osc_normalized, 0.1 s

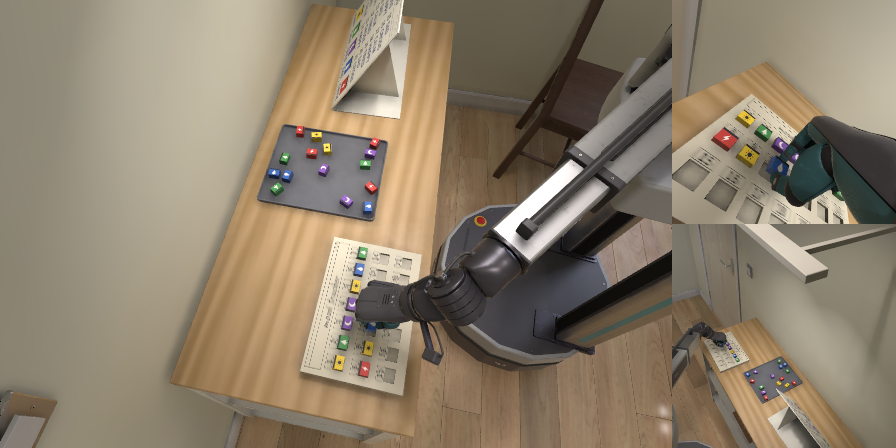R 490 536 53, 0 -2 -100, 100 7 0, 0, tips 15 34 122, 16 64 122, 7 33 70, -8 29 64, -17 31 56. Base. Camera 496 779 855, 14 -47 -87, -95 -31 1

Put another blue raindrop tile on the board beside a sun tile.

[-0.002, 0.003, -0.009, 0.000, 0.000, 0.000, 1.00, 0.000, 0.000, 0.000, 0.000, 0.000, 0.000, 0.000, 0.000, 0.000, 0.000, 0.000, 0.000, 0.000, 0.000, 0.000, 0.000, 0.000, 0.000]
